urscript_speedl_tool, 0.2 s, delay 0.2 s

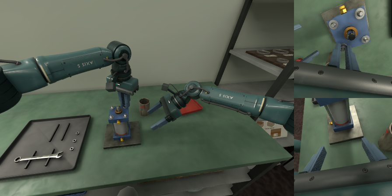R 23 407 383, -76 64 -11, -13 1 99, 85. L -90 336 400, -1 100 -1, -90 -1 44, 13. Base. Camera 501, 0 61 79, 100 0 0

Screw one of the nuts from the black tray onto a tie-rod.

speedl(in_tool([0.000, 0.000, 0.000, 0.00, 0.00, 0.00]), a=5) # right
rq_move(57) # right
speedl(in_tool([-0.002, -0.001, 0.001, 0.00, 0.00, -1.99]), a=5) # left
rq_move(191) # left
set_base([0.000, 0.000, 0.00])
